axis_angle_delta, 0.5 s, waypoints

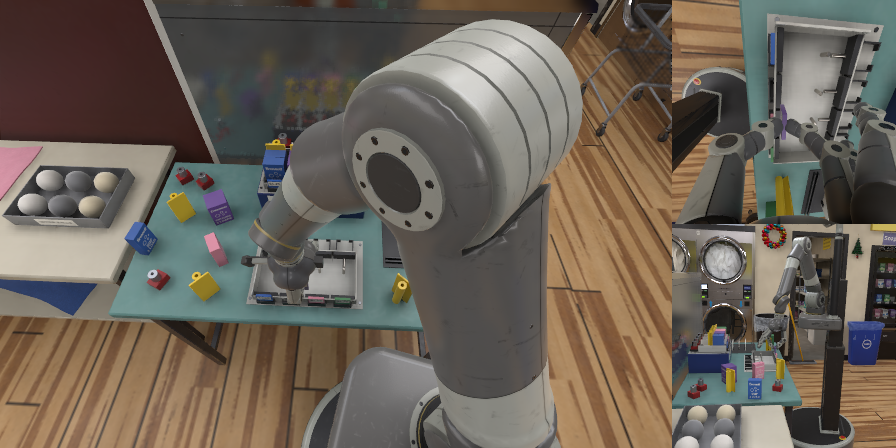R 298 348 972, 10 1 -99, 97 22 10, 0, tips 0 -13 176, 30 99 175, 0 11 178, -30 94 176. Base. Head 15 56. Camera 8 176 1704, 54 15 -83, 27 -96 0

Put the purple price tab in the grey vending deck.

position: -2.0 2.5 -3.0; rotation: 0.79 0.57 0.22 0.3; gripper: 0.1; thumb: 0.0 1.1 -0.5; index: 0.0 0.0 0.0; middle: 0.0 -1.8 -0.9; ring: 0.0 0.0 0.0
base: 0.0 0.0 0.0
